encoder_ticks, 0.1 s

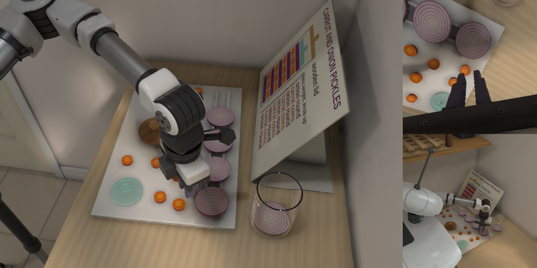R joints -75 106 92 114 77 81 -77, 670 136 97, 1 1 -100, 63 -78 0, 15. Torso joints 605. Base. Camera 765 -260 717, -11 66 -75, 99 15 -1
1195,3258,3098,3346,2921,2970,1174,15,605,0,0,2048

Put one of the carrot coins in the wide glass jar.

1168,3243,3123,3397,2948,2948,1169,15,605,0,0,2048
